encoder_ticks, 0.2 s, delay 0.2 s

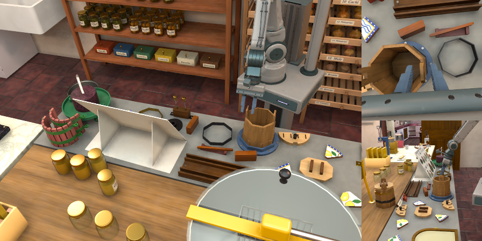R joints 48 7 62 139 -16 18 10, 433 82 175, 34 10 -94, 30 -95 1, 32. Torso joints 571. Base. Camera 1406 584 1127, -54 -50 -68, -62 78 -8
2594,2127,2753,3631,1862,2247,2159,32,571,0,0,2048

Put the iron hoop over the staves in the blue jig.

2817,2006,2912,3625,2224,2323,1730,32,571,0,0,2048
